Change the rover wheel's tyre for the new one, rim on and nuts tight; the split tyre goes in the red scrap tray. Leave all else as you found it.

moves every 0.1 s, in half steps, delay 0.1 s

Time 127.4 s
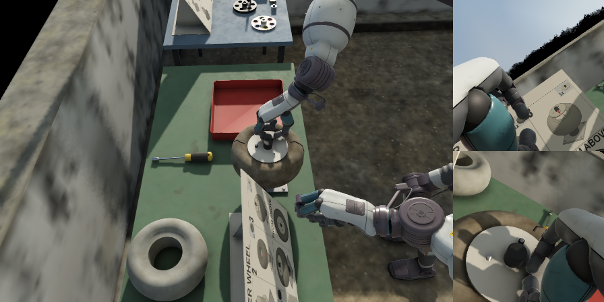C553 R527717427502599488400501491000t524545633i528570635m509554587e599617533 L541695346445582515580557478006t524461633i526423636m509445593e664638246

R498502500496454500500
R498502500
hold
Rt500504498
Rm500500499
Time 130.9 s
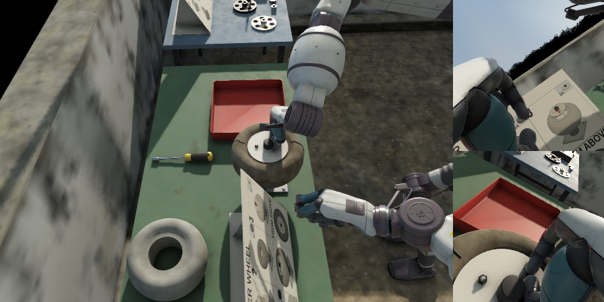C553 R529717426486599500498500600000t524546633i527571636m509554588e581626494 L541696346445583515580556478006t524461633i526423636m509445593e664638247

R498502504500442500500m500500498e513476542
R496502508498410500500i500496498m500500498
R496502508498396500500m500500497
R494502508498394500500
R494502506498394500500t501505498i501496498e547486607
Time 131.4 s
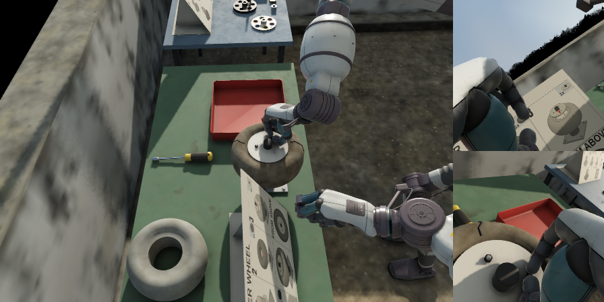C553 R529717426489599493443500582000t523545633i527570635m509554585e586621508 L541695346445582515580557478006t524461633i526423636m509445593e664638246

R494502504496394500500e550486599
R492502502496396500500
R494500502496404500500e546498577
R494502502496420500500e533490549
R496502500496430500500
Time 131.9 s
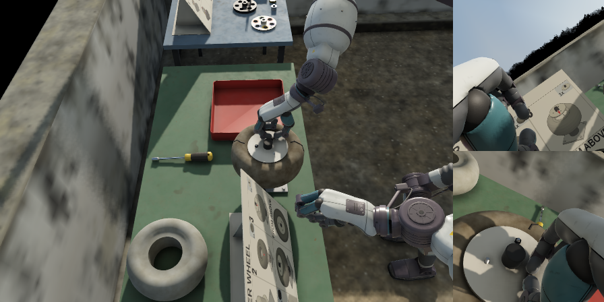C553 R528717427501599488400501499000t524545633i527570635m509554584e598618531 L541696346445583515580557478006t524461633i526423636m509445593e664638247

R496502498496440500500t501506497i500495498e514484516
R496500500496464500500
R498500500t502507497i501494498m500501499
Rt502508497m500501498
Rt501508496i501493497m500501498
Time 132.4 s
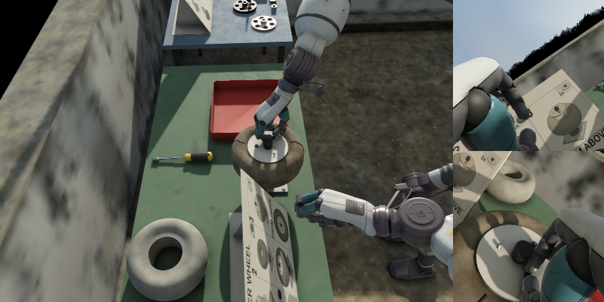C553 R527717427506599488409500458000t524546633i527570635m509555584e601614535 L541696346445583515580556478006t524461633i526423636m509445593e664638246

Rt501506497i501495498
Rt500502499i500498499m500500501
R500502498500504500500t500499500i500501500
R502504498500532500500e498548514 Le502500500
R504504500500562500500t500498500i500502500e494584516
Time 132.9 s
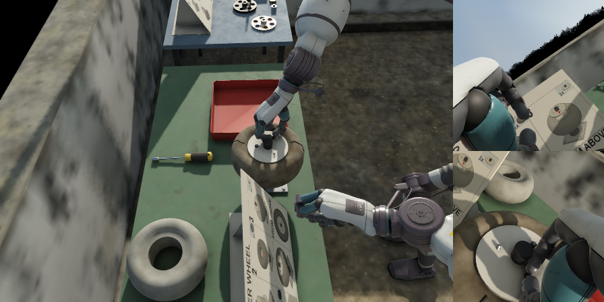C553 R527717427506599488408501462000t523545633i527570635m509555583e601615535 L541695346445583515580556478006t524461633i526423636m509445593e664638246

R502502504502580500500
R504502502502592500500t500498500i499502500
R504498496502600502500e454510429
R506502496504604502500i500502500m500499504
R504500496506606500500i500501500m500499506e446510397
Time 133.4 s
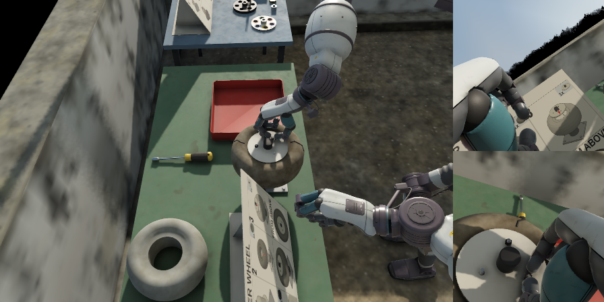C553 R528717427495599486409501542001t523543633i527573635m509555583e595628530 L541695346445583515580556478006t524461633i526423636m509445593e664638246

R506504494506606498500m500500507e447504385
R502498492506606500500m500500505e453510383
R502498492506608500500t501500500e461524391
R504500494504594498500m500500502e472508407
R502500496504554498500e485490440
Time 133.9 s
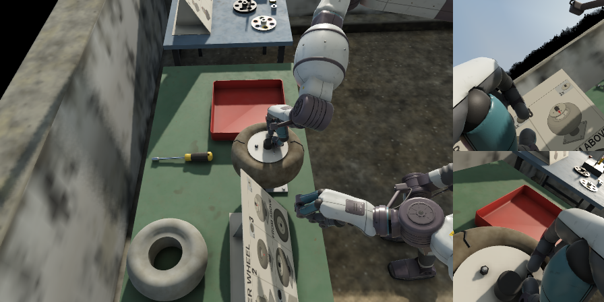C553 R529718426486599496485501599001t524543633i527573635m509554591e583632503 L541696346446583515580556478006t524461633i526423636m509445593e664638247

hold
hold
hold
Rt501502500i500498500m500500501e500488494
Rt500505500i500495500
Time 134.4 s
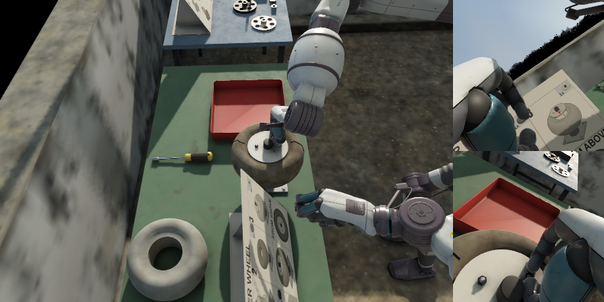C553 R529717426486599500500500600001t524543633i527573635m509555592e581631496 L541695346445582515580557478006t524461633i526423636m509445593e664639246

Rt501505500e500482492
Rt501504500i500500501e500478490
R500500502t501501499i500499499
R500502502500498498500t501502498i501497498m500500498
Rt501503498i501495498m500500496
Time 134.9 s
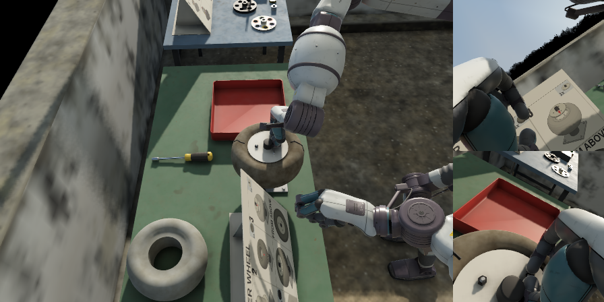C553 R529717426486599500499500600000t524546634i527571635m509555593e581626494 L541695346445583515580557478006t524461633i526423636m509445593e664639246

Ri501496499
Rm500500496
R498502500500492500500
R498502504500456500500e509480526
R496502506500418500500
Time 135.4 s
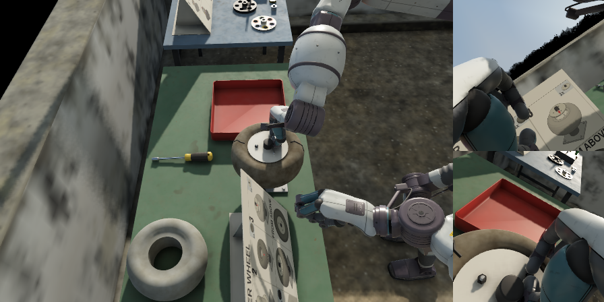C553 R529717426487599499492500600000t523545633i528570635m509555587e582626495 L541696346445583515580556478006t524461633i526423636m509445593e664639246

R496502508498400500500
R496502508498396500500
R494502506498394500500e545486607
R494504504496392500500e551488607
R494502504496394500500
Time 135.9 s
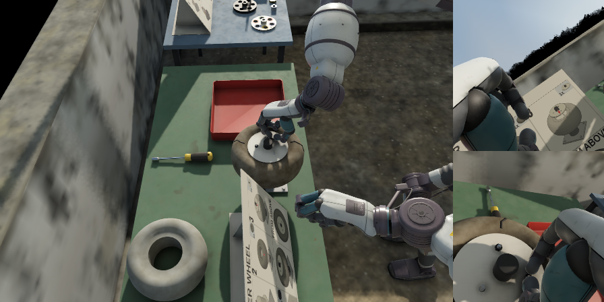C553 R528717427494599490414500552000t524545633i528569635m509555587e590619516 L541696346445582515580557478006t524461633i526423636m509445593e664638246

R494502502496400500500e548498583
R494502502496412500500t501505498m500500499e539490561
R496502500496426500500
R498502498496434500500e516482518
R498502500496452500500
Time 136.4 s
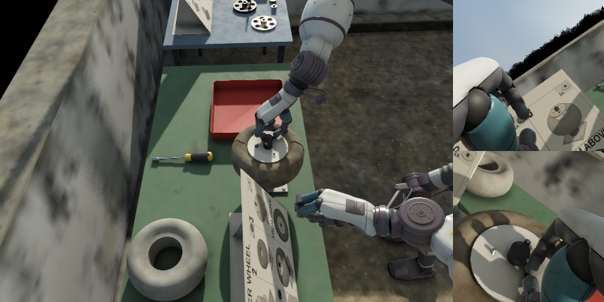C553 R527717427505599489404501472000t524545633i528570635m509555586e600616534 L541695346445582515580557478006t524461633i526423636m509445593e664639246

R498502500496478500500t501505498i501496498m500500498
hold
Rt500507497i500494497m500500498
Ri500494497m500500498
Rt500503499i500497499m500500499
Rt501500500i501500500m500500501
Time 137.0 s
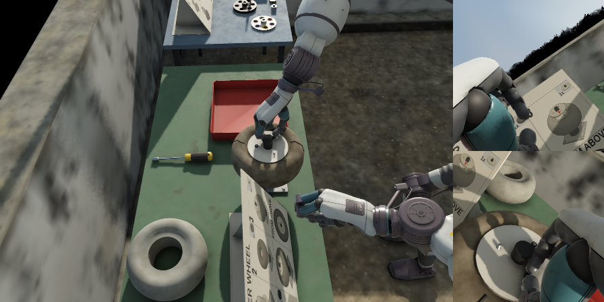C553 R527717427506599488409501458000t524546633i527570635m509555584e602614535 L541695346445583515580556478006t524461633i526423636m509445593e664639246

R502502498500520500500t501499500i501501500e498530508
R504504500502552500500e496576518 Le500498500
R504502502502574500500t500498500i500502500
R502502504502588502500t500498500i500502500
R504500498502596502500
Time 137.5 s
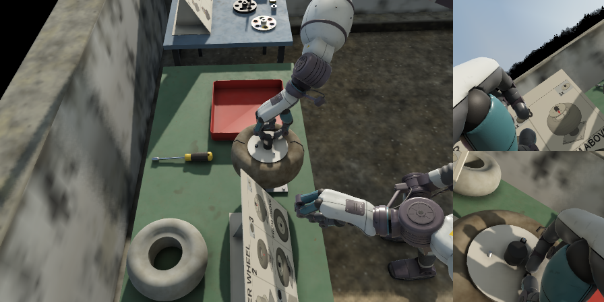C553 R527717427502599486400501498000t525544633i528571635m509555585e600625537 L541695346445583515580556478006t524461633i526423636m509445593e664639246

R506500496502602502500t500499500i499502500m500500503e448514413
R504500496504606502500m500500505
R504500494506608500500e445506387
R504502494506608498500e449506379
R502498492506606500500m500500501
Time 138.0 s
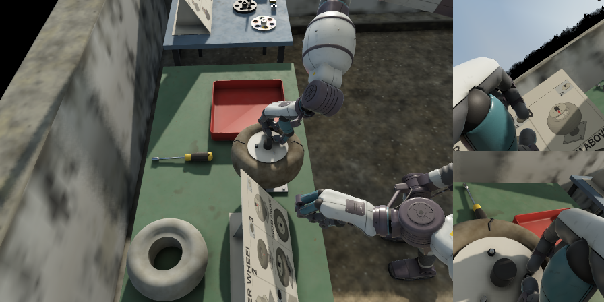C553 R528717427489599490442502581001t525543633i527574635m509555589e588630516 L541695346445583515580556478006t524461633i526423636m509445593e664638246

R504502492506604498500e468516399
R502502494504570498500e480488424
R500496496504528500500
hold
hold
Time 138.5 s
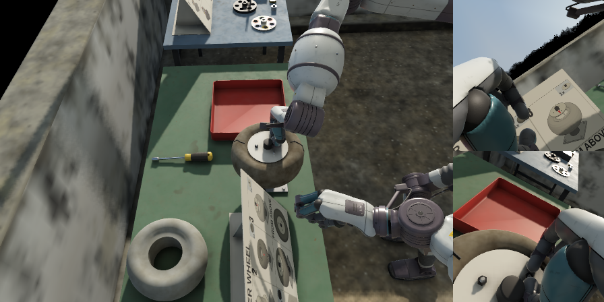C553 R529717426486599500500500600001t524543633i527574635m509555590e582631496 L541696346446583515580556478006t524461633i526423636m509445593e664638247

R498500500
hold
Rt500503500i500498500m499500503
Rt500505500i500495500e500488496
Re500480492
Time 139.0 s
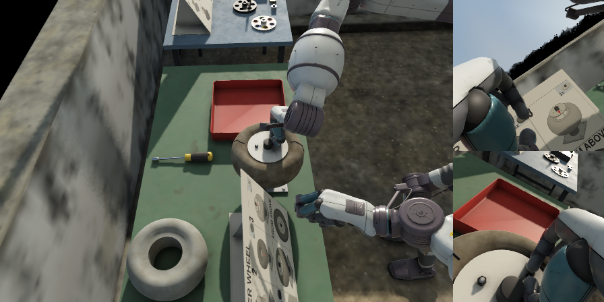C553 R529717426486599500499500600000t524544633i527573635m509554592e581631496 L541696346445583515580556478006t524461633i526423636m509445593e664638246

Rt501499500i501495500m500500501e500478490
Rt501501499i500499499
Rt501503498i501497498m500500498
R498502500500498498500i500498498m500500496
Rt501505498
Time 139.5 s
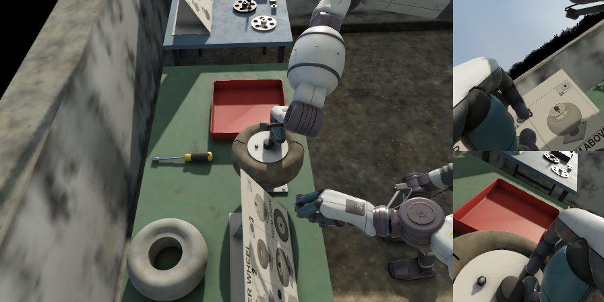C553 R529717426486599500499499600000t524545633i527570635m508554592e581627494 L541695346445583515580556478006t524461633i526423636m509445593e664638246

Ri500497499m500500497
Rm500500498
R498502502498484500500m500500498e504486512
R496502504498444500500
R496502508498410500500
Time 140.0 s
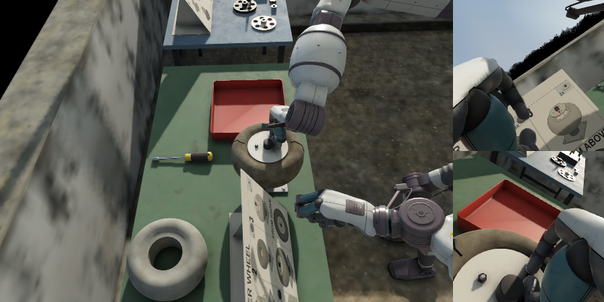C553 R529717426487599499488500599000t523545633i527570635m508554587e582626495 L541695346445582515580557478006t524461633i526423636m509445593e664638246

R496502508498398500500
R494502508498394500500
R492502506498392500500e546484605
R492502504498394500500e550486601
R494502502496396500500e552490595
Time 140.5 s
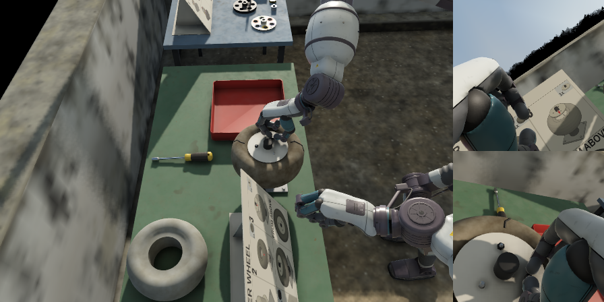C553 R528717427495599489411500546000t524545633i527569635m508554587e591620518 L541695346445582515580557478006t524461633i526423636m509445593e664638246

R494502502494402500500
R494502502496418500500e535496555
R496502500496430500500e523486529
R496502498496438500500
R496502500496460500500
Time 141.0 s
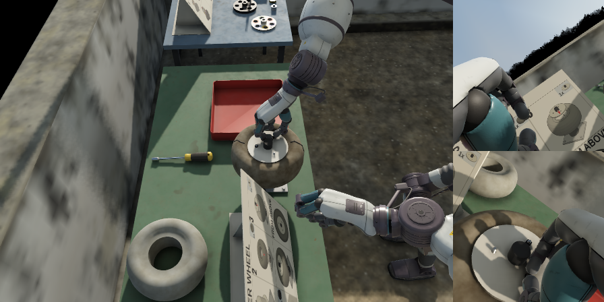C553 R527717427505599489405501469000t524545633i527570635m508554587e600616534 L541695346445582515580557478006t524461633i526423636m509445593e664638246

hold
R498502500498498500500t500505498m500500499
Ri501496498m500500498
hold
Rt500502499i500499499m501500500
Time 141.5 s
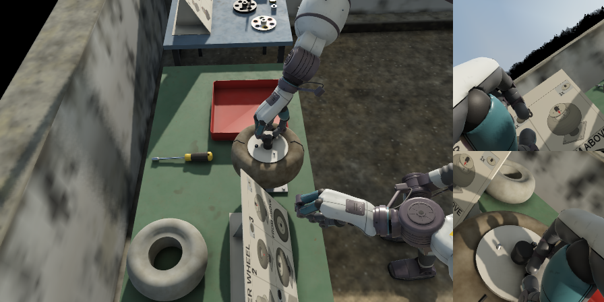C553 R527717427506599488409501458000t524545633i527570635m508554586e601615535 L541695346445583515580556478006t524461633i526423636m509445593e664638246

R500502500500504500500t500499500i500501500m500500502
R502504500500528500500e498540512
R504502500500558500500t500498500e496576516
R504502502502578500500i499502500
R504500502502590500500t500498500
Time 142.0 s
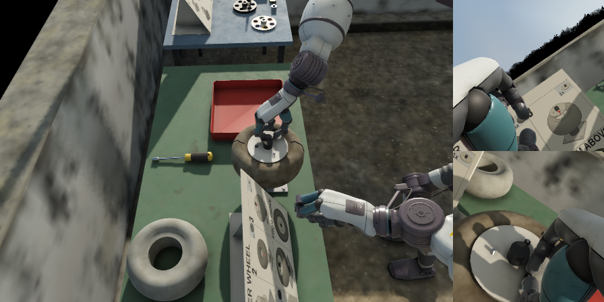C553 R527718427503599486401501486000t524544633i527571635m508554587e601623538 L541696346446583515580556478006t524461633i526423636m509445593e664639246

R504498496502598502500t500499500i499502500e454512429
R506500494504604502500i500502500m500500502
R504500494506606500500m500500503e443516395
R506504494504608498500e447502385
R504500494506608500500m500500502
